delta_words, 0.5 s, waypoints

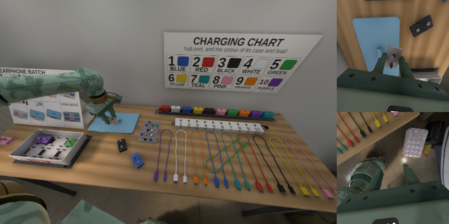R 476 328 -54, 1 100 1, 94 0 -34, 56. L -285 411 369, 0 100 0, -34 0 -94, 35. Base. Camera 1259, 0 70 71, 100 0 0

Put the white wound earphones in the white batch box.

R left 1 tipaway 0 L left 1 close 8 B472589622
